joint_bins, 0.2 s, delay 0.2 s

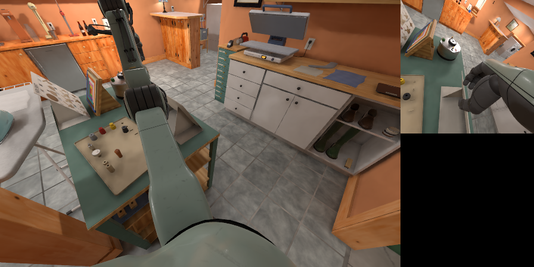R joints -46 91 39 -8 -94 9, 648 579 384, 1 0 -100, 83 56 0, 40, tips 20 27 148, 31 85 150, 8 85 150, -13 48 80. Torso joints 455. Base. Head 21 45. Camera 102 28 638, 66 25 -71, 36 -93 0

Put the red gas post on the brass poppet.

128 128 128 128 128 128 89 128 128 128 128 128 128 128 128 128 128 128 128 128 166 130 147 128 128
